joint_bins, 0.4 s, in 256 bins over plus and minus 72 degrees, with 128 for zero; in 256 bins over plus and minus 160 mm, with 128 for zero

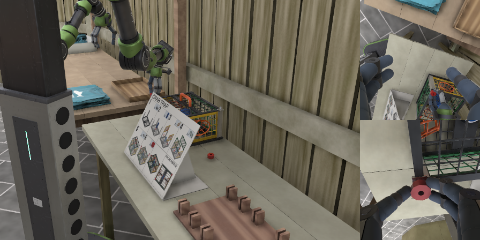R joints -12 17 73 33 -70 133, 556 -53 957, -18 3 -98, -54 -84 7, 21, tips 0 -20 145, 12 17 146, -12 19 146. L joints 5 13 117 16 -92 161, 554 231 1183, 0 0 -100, 94 -34 0, 79, tips 0 49 146, 12 -48 147, -12 -48 147. Torso joints 832. Base. Camera -1006 -1081 1582, 81 45 -38, 49 -87 0

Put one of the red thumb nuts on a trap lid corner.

128 128 128 128 128 128 50 128 118 131 128 138 131 128 138 131 128 128 128 128 128 128 161 128 128 128 128 128 128 128 128 128 128 128 128 128
